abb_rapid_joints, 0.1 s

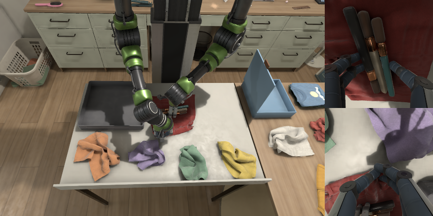R joints -14 -7 85 41 -71 93, 391 -72 34, 0 0 -100, 0 -100 0, 0, tips 0 -5 145, 12 -1 146, -12 5 147. L joints -48 -5 81 25 -106 41, 231 -10 19, 1 0 -100, -99 12 -1, 51, tips 0 29 145, 12 -43 147, -12 -34 147. Torso joints 801. Base. Camera 780 -110 868, -55 4 -83, 3 100 3
T_ROB_R: MoveAbsJ [-14.3,-6.9,84.9,41.0,-71.5,93.1], vmax, fine, tool0;
T_ROB_R: g_MoveTo 0.0;
T_ROB_R: Set_thumb [0.0,-5.5,144.7];
T_ROB_R: Set_index [11.5,-1.0,145.7];
T_ROB_R: Set_middle [-11.5,5.1,146.5];
T_ROB_L: MoveAbsJ [-47.7,-5.5,81.0,25.3,-105.9,40.9], vmax, fine, tool0;
T_ROB_L: g_MoveTo 50.9;
T_ROB_L: Set_thumb [0.0,29.2,145.0];
T_ROB_L: Set_index [11.5,-43.3,146.7];
T_ROB_L: Set_middle [-11.5,-34.3,146.8];
Set_torso [800.5];
Set_base [0.0,0.0,0.0];

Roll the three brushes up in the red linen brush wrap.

T_ROB_R: Set_thumb [0.0,11.1,135.8];
T_ROB_R: Set_index [11.5,-12.7,139.3];
T_ROB_R: Set_middle [-11.5,-9.5,139.8];
T_ROB_L: MoveAbsJ [-48.4,-5.0,80.4,23.4,-107.4,37.4], vmax, fine, tool0;
T_ROB_L: g_MoveTo 36.2;
T_ROB_L: Set_thumb [0.0,20.7,143.7];
T_ROB_L: Set_index [11.5,-41.1,146.6];
T_ROB_L: Set_middle [-11.5,-22.9,144.6];
Set_base [-0.1,0.0,0.0];
